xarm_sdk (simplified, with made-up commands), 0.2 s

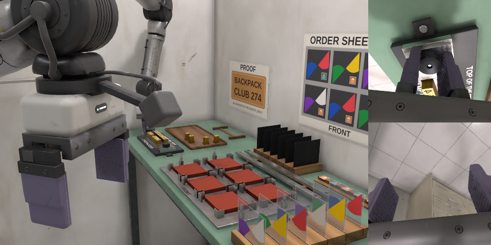R 410 -485 1170, 0 0 -100, 0 -100 0, 94. L -25 545 922, 0 0 -100, 95 32 0, 25. Base. Camera 626 -766 1326, -34 91 -25, 94 35 -2
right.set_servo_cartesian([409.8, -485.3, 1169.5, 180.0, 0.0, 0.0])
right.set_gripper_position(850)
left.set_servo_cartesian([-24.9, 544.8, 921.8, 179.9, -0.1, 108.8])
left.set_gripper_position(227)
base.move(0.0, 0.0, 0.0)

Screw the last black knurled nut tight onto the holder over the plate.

left.set_servo_cartesian([-24.0, 545.2, 921.8, 179.9, -0.1, 82.4])
left.set_gripper_position(0)
